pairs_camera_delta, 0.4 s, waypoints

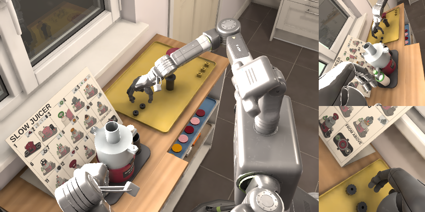R -79 -27 1506, 0 67 74, -99 -11 10, 58, tips 15 10 124, 24 83 125, 6 83 125, -10 41 66, -21 40 59. L -148 225 883, 0 67 74, 7 74 -67, 32, tips 15 -23 124, 24 -70 125, 6 -70 125, -10 -40 66, -22 -39 59. Base. Camera 1957, 0 -68 -74

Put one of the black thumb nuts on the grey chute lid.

R: position x=+3 y=+0 z=+13 rotation rx=+0.0 ry=-0.2 rz=-0.1 grip=+1 thumb thumb_x=+0 thumb_y=+0 thumb_z=+0 index index_x=+0 index_y=+0 index_z=+0 middle middle_x=+0 middle_y=+0 middle_z=+0 little little_x=-1 little_y=+0 little_z=-1 | L: position x=+0 y=+0 z=+0 grip=+1 thumb thumb_x=+0 thumb_y=+0 thumb_z=+0 index index_x=+0 index_y=+0 index_z=+0 ring ring_x=+0 ring_y=+0 ring_z=+0 little little_x=+1 little_y=+0 little_z=-1 | base forward=+0 left=+0 turn_left=+0.0
